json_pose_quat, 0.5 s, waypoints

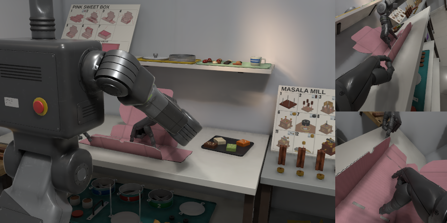R 490 -32 14, 4 2 -100, -2 100 2, 68, tips 16 -12 122, 15 98 126, 6 44 74, -10 40 66, -21 39 59. L 335 205 25, 17 -23 -96, -67 68 -28, 0, tips 32 -78 94, 29 -110 121, 5 -40 64, -10 -37 59, -22 -38 54. Base. Camera -726 -688 536, 88 39 -26, 41 -91 2
{"right": {"position": [0.490, -0.032, 0.014], "rotation": [0.022, -0.012, 1.000, 0.010], "gripper": 0.068, "thumb": [0.016, -0.012, 0.122], "index": [0.015, 0.098, 0.126], "middle": [0.006, 0.044, 0.074], "ring": [-0.010, 0.040, 0.066], "little": [-0.021, 0.039, 0.059]}, "left": {"position": [0.335, 0.205, 0.025], "rotation": [0.035, -0.372, 0.917, -0.140], "gripper": 0.000, "thumb": [0.032, -0.078, 0.094], "index": [0.029, -0.110, 0.121], "middle": [0.005, -0.040, 0.064], "ring": [-0.010, -0.037, 0.059], "little": [-0.022, -0.038, 0.054]}, "base": [0.000, 0.000, 0.000]}

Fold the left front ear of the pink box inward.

{"right": {"position": [0.487, -0.034, 0.004], "rotation": [0.019, -0.015, 1.000, -0.005], "gripper": 0.053, "thumb": [0.016, -0.008, 0.123], "index": [0.019, 0.096, 0.127], "ring": [-0.010, 0.040, 0.065]}, "left": {"position": [0.374, 0.203, 0.033], "rotation": [-0.003, -0.350, 0.922, -0.166], "ring": [-0.010, -0.037, 0.060]}}
